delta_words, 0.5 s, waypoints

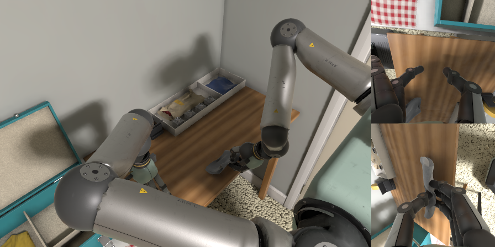R 167 807 634, -39 83 41, 59 56 -58, 0, tips 0 -9 146, 23 2 146, 0 9 149, -23 2 146. L -154 767 499, -4 100 5, -71 -6 70, 39, tips 0 30 145, 23 -102 130, 0 -27 146, -23 -103 129. Base. Camera 886, -2 69 72, 100 3 0

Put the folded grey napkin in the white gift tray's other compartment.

R left 57 up 118 away 76 tipnear 3 tipright 3t500507497i500499500m500493498r500500500 L right 0 open 1t500500500i500500500m500501500r500500500 B500500500
